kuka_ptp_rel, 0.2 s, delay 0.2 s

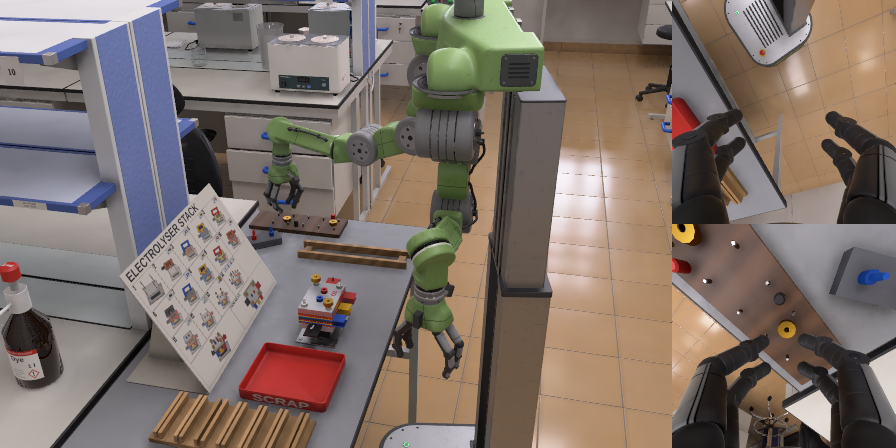R joints 30 15 40 39 33 -109 -34, 528 -469 67, 4 -6 -100, 78 62 -1, 31, tips 18 -24 147, 18 24 147, -18 23 146, -18 -24 147. L joints 78 -62 51 120 54 -140 -58, 113 347 131, 0 0 -100, -83 56 0, 93, tips 18 54 147, 18 -54 147, -18 -55 146, -18 55 147. Torso joints 832. Base. Camera 180 1517 1076, 8 -88 -48, -100 -8 -4

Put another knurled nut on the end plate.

R: PTP_REL {A1 -0.19, A2 -0.05, A3 0.06, A4 0.00, A5 -0.01, A6 -0.01, A7 0.20}
R: GRIP(31.1)
L: PTP_REL {A1 0.06, A2 0.02, A3 0.01, A4 -0.03, A5 0.02, A6 -0.02, A7 -0.04}
L: GRIP(92.9)
